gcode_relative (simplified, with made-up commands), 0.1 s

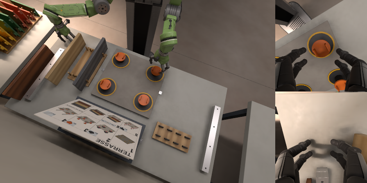R 241 -543 823, -1 0 -100, 24 97 0, 52, tips 19 -35 147, 18 34 146, -18 34 146, -18 -34 146. L 418 163 933, 0 0 -100, 69 72 0, 81, tips 18 48 147, 18 -48 147, -18 -48 147, -18 48 147. Base. Camera 891 44 1691, -34 1 -94, -14 99 6

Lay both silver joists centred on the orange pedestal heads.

T1 G91 G1 X8.6 Y-2.4 Z0.3 A0.0 B0.0 C0.0 S52.5
T2 G91 G1 X0.0 Y0.0 Z0.0 A0.0 B0.0 C0.0 S81.4
